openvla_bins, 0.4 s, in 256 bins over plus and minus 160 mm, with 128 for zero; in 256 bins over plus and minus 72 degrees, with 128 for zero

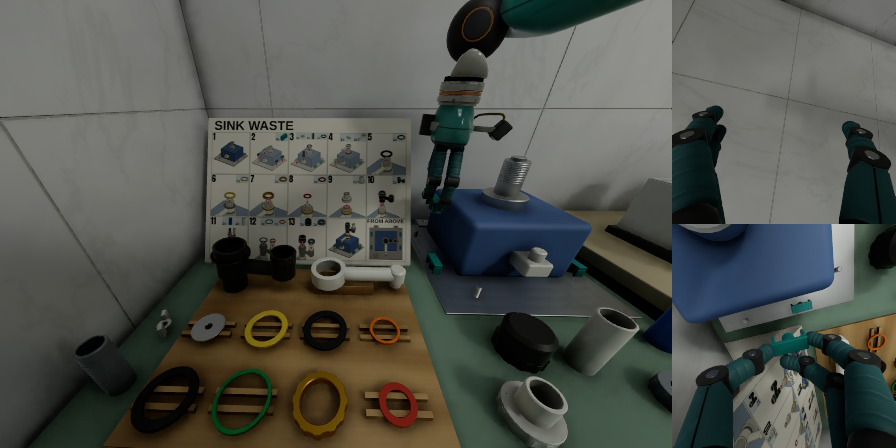R 179 -55 415, -4 87 49, -22 46 -86, 18, tips 0 -18 144, 12 31 147, -12 2 139. L -145 -602 -193, -77 -22 60, 20 81 55, 126, tips 0 75 145, 12 -74 147, -12 -74 147. Base. Head -27 29. Camera 280, 0 -88 -48

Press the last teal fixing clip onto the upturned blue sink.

138 104 178 128 132 129 6 128 128 128 128 128 128 128 128 128 128 128 128 128 128 128 255 128 128 128 128 128 128 128 128 128 128 128 128 128 128
